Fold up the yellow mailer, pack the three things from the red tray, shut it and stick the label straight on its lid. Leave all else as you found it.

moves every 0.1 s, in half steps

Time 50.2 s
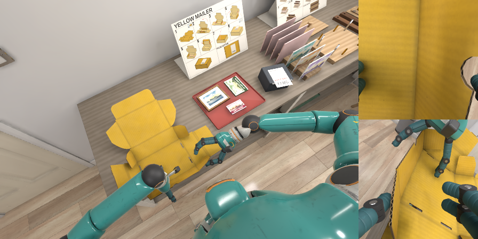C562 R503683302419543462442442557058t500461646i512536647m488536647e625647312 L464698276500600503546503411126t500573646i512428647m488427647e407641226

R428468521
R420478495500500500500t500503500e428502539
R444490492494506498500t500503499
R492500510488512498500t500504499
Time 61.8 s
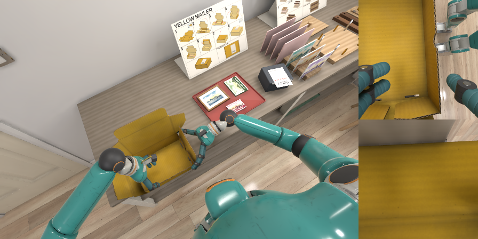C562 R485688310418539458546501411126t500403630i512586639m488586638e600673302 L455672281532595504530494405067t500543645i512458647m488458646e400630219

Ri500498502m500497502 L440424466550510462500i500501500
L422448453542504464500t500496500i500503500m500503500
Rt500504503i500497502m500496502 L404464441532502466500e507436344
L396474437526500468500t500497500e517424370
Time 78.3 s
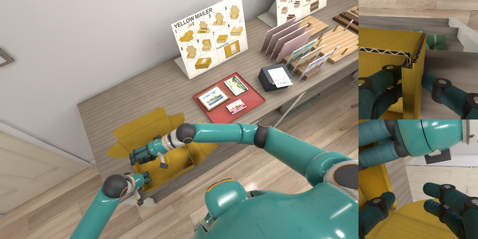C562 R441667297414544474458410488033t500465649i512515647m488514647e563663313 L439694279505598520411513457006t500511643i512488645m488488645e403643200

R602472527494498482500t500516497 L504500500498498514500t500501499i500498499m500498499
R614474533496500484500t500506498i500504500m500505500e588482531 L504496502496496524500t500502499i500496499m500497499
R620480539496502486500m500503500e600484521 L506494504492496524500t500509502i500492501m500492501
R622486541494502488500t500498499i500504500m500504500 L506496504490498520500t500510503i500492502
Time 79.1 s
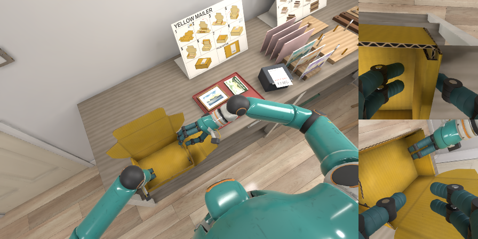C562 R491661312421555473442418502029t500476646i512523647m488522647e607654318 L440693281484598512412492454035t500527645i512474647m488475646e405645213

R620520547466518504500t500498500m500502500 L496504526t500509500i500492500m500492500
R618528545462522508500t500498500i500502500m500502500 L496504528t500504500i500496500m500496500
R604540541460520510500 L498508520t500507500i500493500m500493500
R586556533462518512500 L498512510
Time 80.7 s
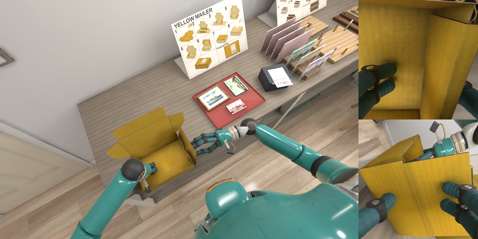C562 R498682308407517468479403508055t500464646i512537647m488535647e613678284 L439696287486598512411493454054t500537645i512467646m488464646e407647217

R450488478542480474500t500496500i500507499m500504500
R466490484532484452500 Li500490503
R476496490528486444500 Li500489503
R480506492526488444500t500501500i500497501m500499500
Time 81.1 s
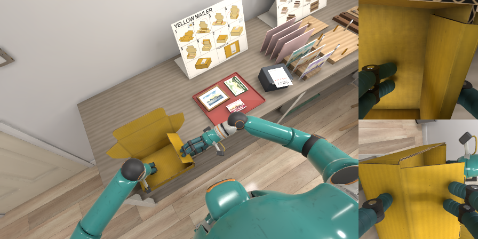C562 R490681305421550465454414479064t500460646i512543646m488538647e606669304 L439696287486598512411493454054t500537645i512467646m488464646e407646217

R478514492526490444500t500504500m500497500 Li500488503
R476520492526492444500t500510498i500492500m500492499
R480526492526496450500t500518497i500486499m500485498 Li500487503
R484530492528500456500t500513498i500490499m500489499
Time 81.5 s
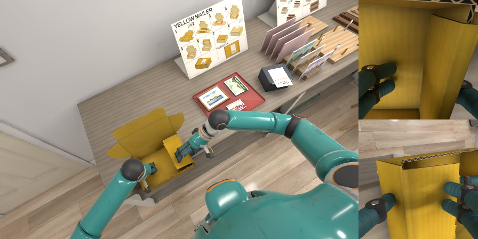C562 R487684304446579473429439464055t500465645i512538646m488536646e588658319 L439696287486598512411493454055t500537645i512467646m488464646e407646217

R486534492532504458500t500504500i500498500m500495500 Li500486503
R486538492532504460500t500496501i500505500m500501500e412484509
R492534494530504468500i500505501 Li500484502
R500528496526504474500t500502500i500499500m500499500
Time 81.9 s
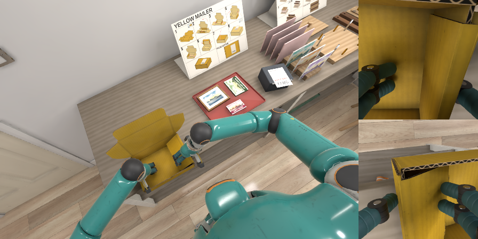C562 R486691303474597498414476455049t500467644i512535646m488532646e571654322 L439696287486598512411493454055t500537645i512466646m488464646e407647217

R506518500518502482500t500506500i500496500m500495500 Li500484502
R506512504510500488500
R508506504506500492500m500495500
R508502504t500503500i500496500m500495500
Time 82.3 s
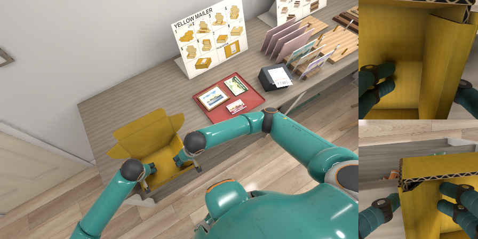C562 R488694304484598508412489454042t500473644i512533646m488530646e566652323 L439696286486598512411493454055t500537645i512465646m488464646e407647217

R508500504502500500500i500496500m500494500 Li500484502
R508500506502500502500t500502500i500496500
R506500504t500502500i500496500m500493499
Rt500502500i500496500
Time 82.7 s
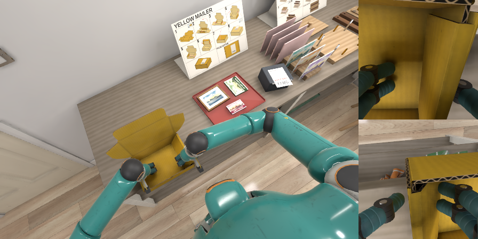C562 R489693305483598510412490454038t500475644i512531646m488529647e567652323 L439696286486598512411493454055t500537645i512465646m488464646e407646217

Rt500502500i500496500m500493499 Li500484502
Rt500502500i500495499m500493499 Li500483502
Rt500502500m500493499
Rt500503500i500495499m500493499
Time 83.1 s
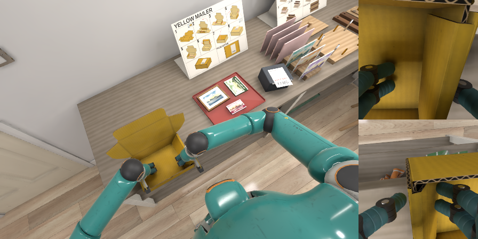C562 R489693305483598510412490454033t500478644i512528646m488526647e567652323 L439696286486598512411493454056t500537645i512465646m488464646e407646217

Rt500503499i500495499m500492498
Rt500504499i500494499m500491498
Rt500505499i500493499m500491498
Rt500505499m500491498 Li500482502
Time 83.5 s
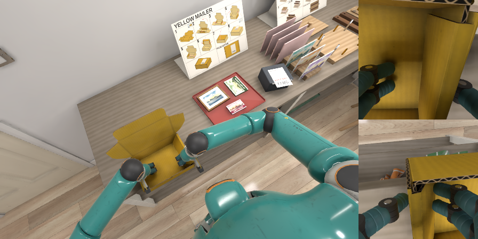C562 R489693305483598510412490454025t500481643i512525646m488523646e567652323 L439696286486598512411493454056t500537645i512465646m488464646e407646217

Rt500506499i500493499m500491498
Rt500507498i500493499m500490498
Rt500508498i500493499m500490498
Rt500509497i500493498m500489497
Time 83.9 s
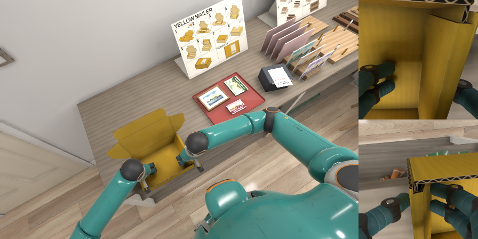C562 R489693305483598510412490454020t500484644i512521646m488520646e568652323 L439696286486598512411493454056t500537645i512465646m488464646e407646217

R500500502t500510497i500492498m500489497
Rt500511496i500491498m500488496
Rt500512495i500491497m500487496 Li500481502
Rt500513495i500490497m500486496
R498500502t500514495
Rt500515494i500489497m500485495
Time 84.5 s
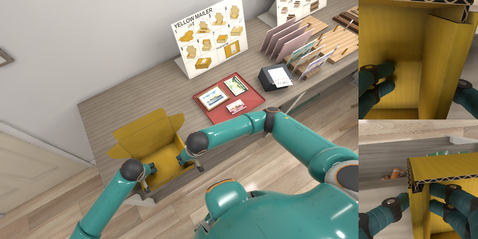C562 R489693305483598510412489454018t500484644i512519646m488518647e568652323 L439696286486598512411493454056t500537645i512464646m488464646e407646217

Rt500516493
R498500502t500517492i500488496m500484494
hold
Rt500519491i500487495m500483493
R500500502498500510500 Li500480502
R502498504494502524500t500520491i500486495m500482493
R506498504486502534500t500521490i500485495m500481493
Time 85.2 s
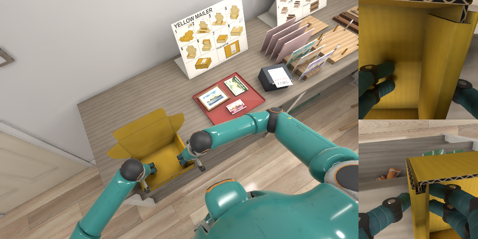C562 R490693305476597508413482455016t500485644i512519646m488518647e573654323 L439696286486598512411493454056t500537645i512464647m488464646e407646217

R506496506478500536500
R502494504480498528500t500520490i500485494m500480492
Rt500521490i500485494m500479491
R496498500502500496500
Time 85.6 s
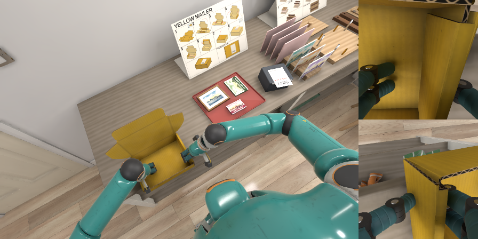C562 R491693306459591497418461458005t500490642i512512644m488512646e586657321 L439696286486598512411493454056t500537645i512465647m488464646e407646217

R492500496514500482500
R490502496518500472500
R490502496514500468500t500520490 Li500479501
R492500496508500474500t500521489i500491497m500485493
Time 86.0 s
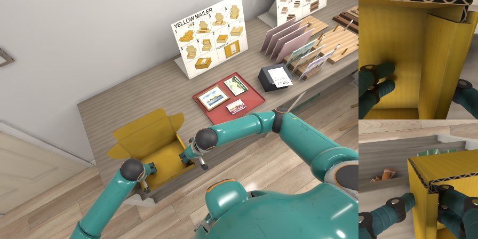C562 R490694306475597506413480455004t500489643i512510644m488510645e574654323 L439696286486598512411493454056t500537645i512464647m488464646e407646217

hold
hold
hold
L502478496
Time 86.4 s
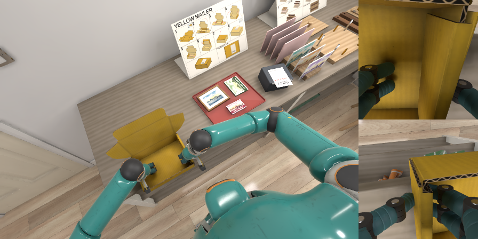C562 R490694305480598508412486455004t500489643i512510644m488510645e571653323 L439696286486598512411493454056t500537645i512464647m488464646e407646217

L502438496t500497500i500492501m500502500e488468516
L498416500t500495500i500513499m500504500e476436522
R502500506 L500418498t500487498i500525497m500509499e474422520
R506504536 L502430498t500496500i500498499m500504500e478430516
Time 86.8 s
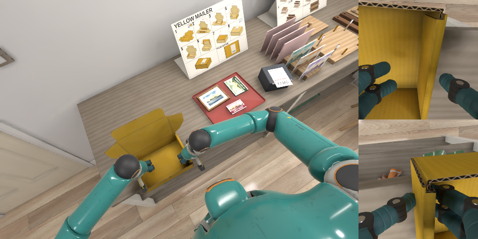C562 R489693306480598508412485455004t500490643i512511644m488511645e570652323 L439681286484598512411491454049t500532645i512463647m488468646e402635220

R507502570 L504438508504500496500t500497500i500498499m500504500e484438512
R511504586500498500500t500521488i500489496m500482493 L516450546522500484500t500500501i500503500m500502501e490466502
R511502588 L529456586538500468500t500496501i500512500m500504501
R511502588 L537462604534500446500i500512500m500504500
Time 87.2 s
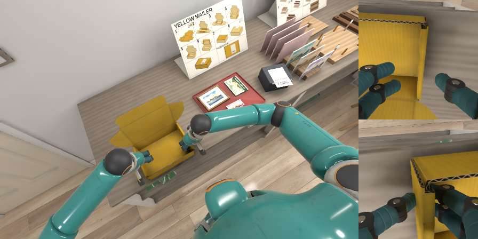C562 R492693322480598507413485454004t500491643i512511645m488512646e577648327 L443669295495596526412508454042t500528645i512466647m488472647e400628222

R509502588 L539468608521502430500t500497499i500501499
R509502588 L541478610505504428500t500487496i500507498m500511497
R509502582 L547490608499506434500t500495500i500507500m500505500
R506502552 L555500604504504446500i500510501m500504501
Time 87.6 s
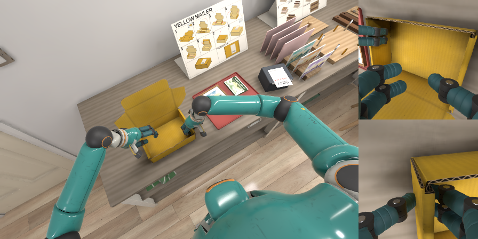C562 R494693341480598507413485454004t500491643i512511645m488511646e580644329 L453663318542585531426552457024t500519644i512474646m488480645e407635232

R502502518 L561508596516498458500t500499502i500510501m500502501
L567516593526492464500t500497500i500504500m500504500
L569524591530486468500t500495500i500505500m500505500
L571532585530484470500t500495500i500505500m500505500
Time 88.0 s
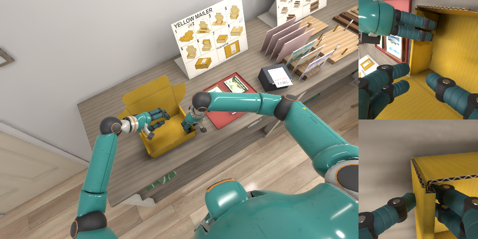C562 R494693343480598507413485454004t500491643i512511645m488511646e580643329 L468665339563564545446577465018t500517645i512482646m488483646e418646242

R502502498500498500500 L571536575530484470500t500496500m500505500
L574540565528486472500t500496500i500505500m500505500
L572540555524490476500t500495499i500504499m500504499
L554538536518494484500t500488495i500509496m500509496
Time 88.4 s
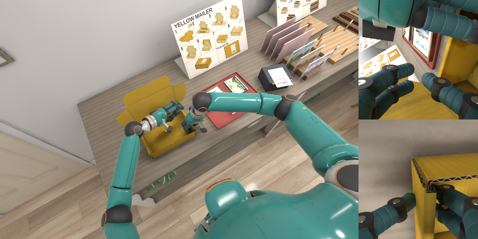C562 R495693343480598507413485453004t500491643i512512645m488511646e580643329 L484672354569540560467592477007t500512645i512488647m488488646e433660245

L528538518510496490500t500498499i500502499m500502499
L510536506506498494500t500495498i500505499m500505499
L504532502t500503502i500497502m500497502
L502520500t500497499i500502499m500502499
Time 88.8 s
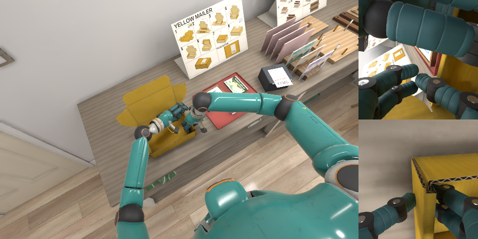C562 R495693343480598507413486453004t500491643i512512645m488511646e580643329 L488678357570532564473595482000t500504642i512492645m488493645e440664245

Lt500508504i500498502m500497502
Lt500511505
Lt500513506
Lt500515506
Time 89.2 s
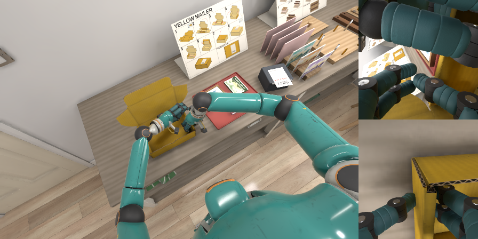C562 R495694343480598507413485453004t500491643i512512645m488511646e580643329 L488678357570532564473595483000t500503642i512490647m488490647e440664245

L500514500t500516506
Rt500518490i500490496m500485493 L500516498t500517506
Rt500508497i500496499m500493498 L498520498t500518506
Rt500499500i500501500m500501500 L498522498t500519506
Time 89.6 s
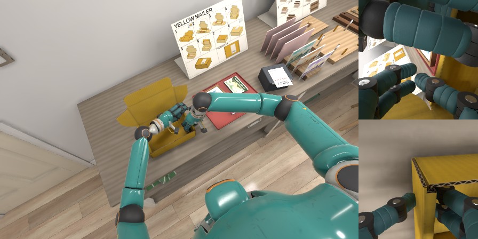C562 R495694343480598507413485453004t500491643i512512645m488511646e580643329 L488678357570532564473595483000t500504643i512490647m488490647e440664245

Rt500498500i500502500m500502500 L498522498t500521506
Lt500522506
Lt500524506
Lt500525507
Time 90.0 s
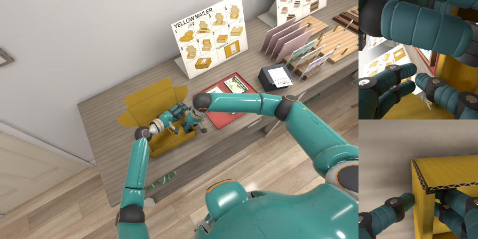C562 R495694342480598507413485453009t500488643i512514645m488513646e580644329 L488678357570531564473595483000t500505643i512490647m488490647e440664245

Ri500498500 Lt500525506
Rt500501499 Lt500526506
Rt500502499 Lt500527506
Lt500527506
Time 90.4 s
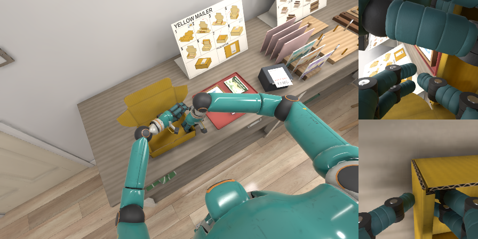C562 R495694342480598507413485453008t500488643i512513645m488513646e580644329 L488678357570531564473595483001t500508644i512490647m488490647e440664245

Lt500527506
Lt500527506
R498498504 Lt500528506
hold
Rt500502499i500498499 Lt500529506
Lt500529506
Lt500529506
Rt500503500 Lt500529506
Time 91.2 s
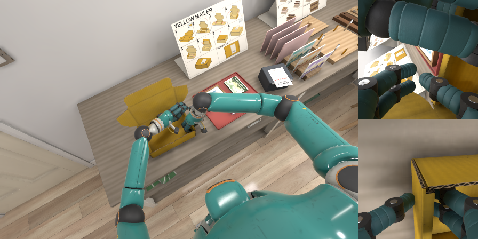C562 R495693342480598507413486453008t500488643i512513645m488513646e580644329 L488677357570531564473595483003t500510645i512490647m488490647e440664245

Rt500495500i500506499m500508500 L494518496t500530505
Rt500489501i500510500m500510500 L490490492
R500484504t500489502i500509501m500507501 L476464480492502504500t500532503i500496500m500496500
R500446504t500489502i500509502m500507501 L450450460478506512500
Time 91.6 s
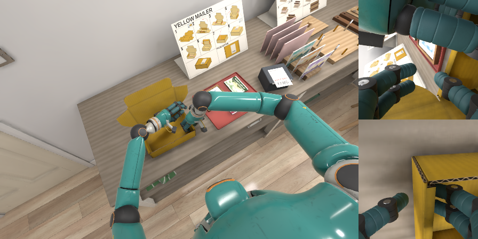C562 R495691343480598507413486453026t500479645i512521645m488521646e580643330 L485672354570536562470593479029t500534649i512489647m488488647e436663244

R502412504498500492500t500492501i500507501m500507500 L428442441468508516500t500516499i500494500m500494500e416432487
R510402510488498474500t500492501i500508501m500508500 L415444429468504508500t500490498e418438471
R518420520482498466500t500494500 L409456421468496496500t500502497i500498499m500498499e430458451
R522454536488498478500t500493500i500507500m500507500 L405464417464488488500t500507497i500496500m500496500e436468440
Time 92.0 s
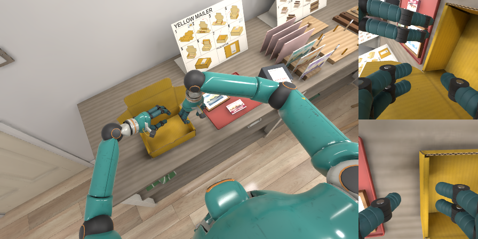C562 R497672346496600499412496453042t500470645i512529647m488529647e573631334 L466661339568552551468585458037t500538647i512484647m488484646e419651238

R526484548498498492500t500494500i500506500m500506500 L405462417460482482500t500503498i500494500m500494500e442468438
R530496554t500492500i500508500m500508500 L409460421456478476500t500489499i500494500e448464440
R528496552502500498500t500495500 L414450435454474472500t500489500i500494500m500495500
R526498550t500493500i500508500m500508500 L422444455452470466500t500488500
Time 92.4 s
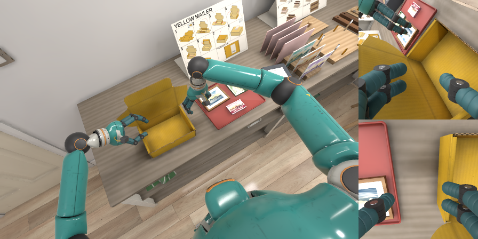C562 R504670357498600499412498453058t500462645i512537647m488537647e574626335 L447652323569556546492569428039t500533646i512478647m488478647e408643226

R524502546500498498500 L426436481448466460500t500498499i500499499m500499499
R524500544502498498500t500492500i500508500m500508500 L426424511442462450500t500498500i500498500m500498500
R524500540i500505500m500505500 L428416535438460444500t500497500i500497500m500497500
R524500536t500492500i500508500m500508500 L432416553438462442500t500496500
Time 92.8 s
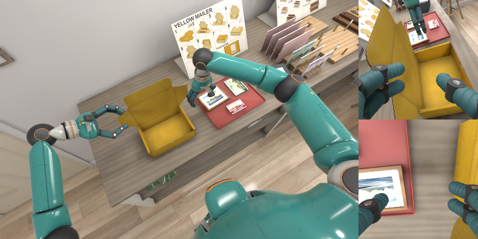C562 R509669366499600500412499452073t500454645i512544647m488544647e576624336 L431634327576548544534528410037t500529646i512475647m488476646e405632231

R522502530t500495500i500505500m500505500 L446426554446468448500
R522502524t500492500i500508500m500508500 L470460532468482470500
R524502518500498498500t500495500i500505500m500505500 L490492510
R524502514t500492500i500508500m500508500
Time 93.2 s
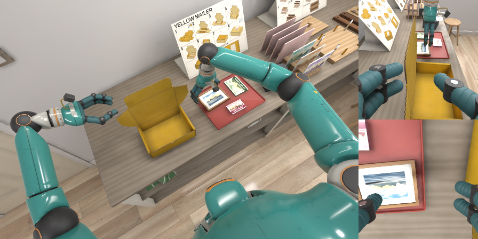C562 R514669371500600500413500451088t500447646i512552647m488552647e579623336 L425626333580542543547502412036t500527646i512474647m488474647e408623242

R524502514t500496500i500504500m500504500
R524504514t500492500i500508500m500508500 L500502500
R524504514t500497500i500503500m500503500
R522506512t500491500i500509500m500509500
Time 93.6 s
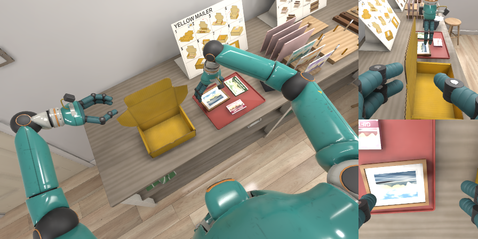C562 R519670374500600500413500451101t500440646i512558647m488558647e582623336 L426626333579543544547503412036t500527646i512474647m488474647e408623241

R520506512500498500500t500497500i500503500m500503500
R520506512t500491500i500509500m500509500
R520508512t500497500i500503500m500503500
R518510510t500492500i500509500m500509500
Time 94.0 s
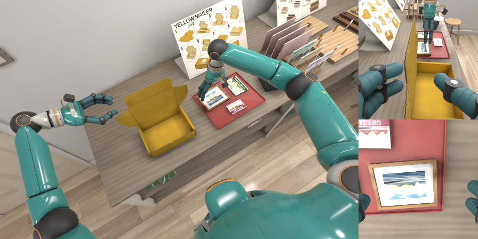C562 R524671376500600500413500450117t500432646i512566647m488566647e585623336 L425626333579543544547503412036t500527646i512474647m488474647e408623241

R516510510500498500500t500497500i500503500m500503500 L500502500
R516510508t500491498i500509498m500509498
R516512508t500496500i500503500m500503500
R514514508t500491497i500509497m500509497
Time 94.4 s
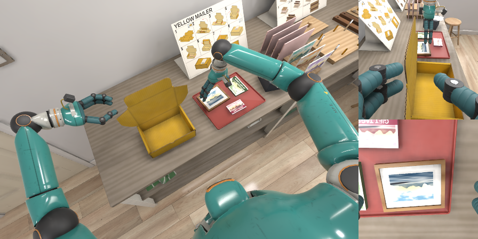C562 R527673378500600500414500449126t500424645i512574646m488574646e588624336 L425626333579543544547503412036t500527646i512474647m488474647e408623241

R510514506500498500500t500498499i500503499m500503499
R508516504t500491495i500509495m500509495
R508516504t500493496
hold
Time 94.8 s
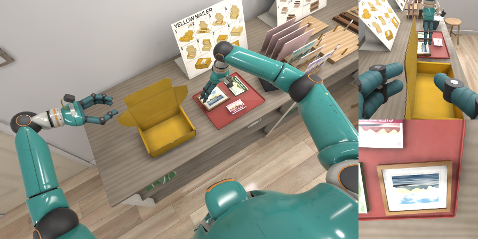C562 R529677379500600500414500449126t500416641i512582642m488582642e589625335 L425626333579543544547503412036t500527646i512474647m488474647e408623241

R502504502
hold
hold
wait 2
R500500496 L500502500
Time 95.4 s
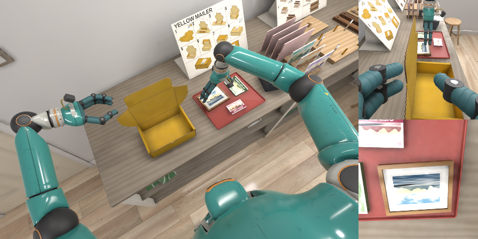C562 R529677379500600500414500449126t500415640i512584641m488584641e589626335 L425626333579543544547503412036t500527646i512474647m488474647e408623241

hold
hold
hold
R492542520500498500500
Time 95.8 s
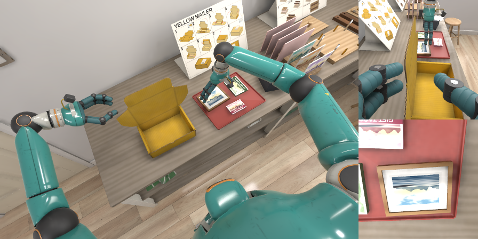C562 R529677379500600500414500448126t500415640i512584641m488584641e589626335 L425627333579543544547503412036t500527646i512474647m488474647e408623241

R486582538
R486590534
R492572522 L500500500
R498552508
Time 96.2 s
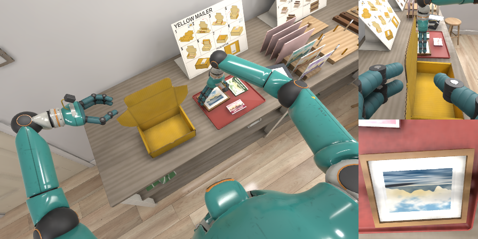C562 R527691385500600499415500448126t500415640i512584641m488584641e581631334 L425627333579543544547503412036t500527646i512474647m488474647e407623241

R502538502
R506524504
R510514506
R508512504
